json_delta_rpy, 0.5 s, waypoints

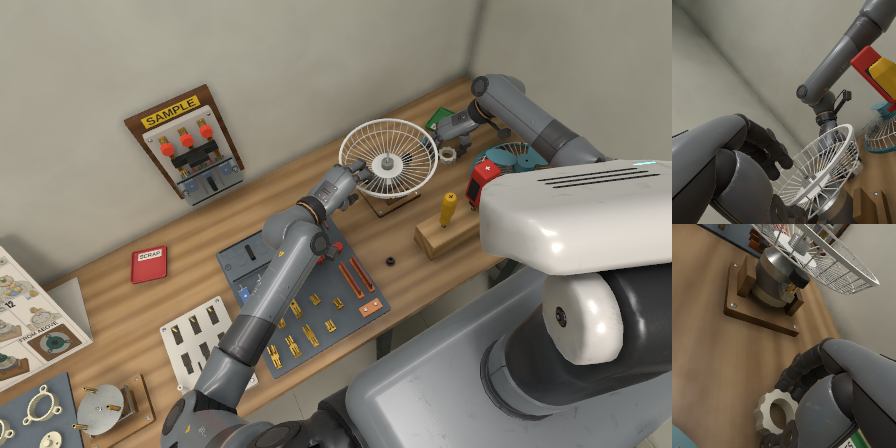R 574 -419 18, 0 0 -100, 53 85 0, 42, tips 17 16 124, 26 75 125, 6 75 124, -13 40 63. L 525 -114 164, 27 -61 -74, -22 71 -67, 39, tips 17 -19 124, 26 -76 124, 6 -74 124, -13 -41 64. Base. Camera 58 140 928, 47 -18 -87, -50 -86 -9

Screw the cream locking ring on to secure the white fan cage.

{"right": {"position": {"x": 0.3, "y": 0.1, "z": 0.0}, "grip": 0.28, "thumb": {"thumb_x": 1.2, "thumb_y": 16.5, "thumb_z": -2.9}, "index": {"index_x": -1.0, "index_y": -9.8, "index_z": -1.9}, "middle": {"middle_x": 0.0, "middle_y": -9.0, "middle_z": -1.8}, "ring": {"ring_x": -0.1, "ring_y": 1.0, "ring_z": -4.9}}, "left": {"position": {"x": -6.9, "y": 47.2, "z": 51.0}, "rotation": {"roll": -0.5, "pitch": 0.9, "yaw": 0.0}, "grip": 0.42, "thumb": {"thumb_x": 0.0, "thumb_y": 1.0, "thumb_z": 0.0}, "index": {"index_x": -0.4, "index_y": 1.2, "index_z": 0.2}, "middle": {"middle_x": 0.0, "middle_y": -0.5, "middle_z": -0.1}, "ring": {"ring_x": -0.2, "ring_y": 0.0, "ring_z": 1.8}}}
